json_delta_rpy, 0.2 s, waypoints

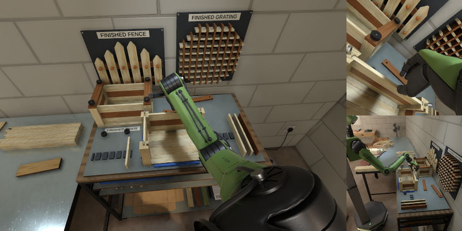R 588 -378 1055, -9 -11 -99, 86 -51 -2, 23, tips 16 28 124, 23 65 125, 6 66 125, -10 40 66. Base. Head -35 47. Camera 115 -46 1605, 56 -39 -73, -58 -82 0

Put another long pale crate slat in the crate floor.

{"arm": {"position": {"x": 0.0, "y": -0.1, "z": 7.4}, "thumb": {"thumb_x": 0.1, "thumb_y": -0.1, "thumb_z": 0.0}, "index": {"index_x": 0.0, "index_y": 0.1, "index_z": 0.0}, "middle": {"middle_x": 0.0, "middle_y": 0.1, "middle_z": 0.0}, "ring": {"ring_x": 0.0, "ring_y": 0.0, "ring_z": 0.1}}}
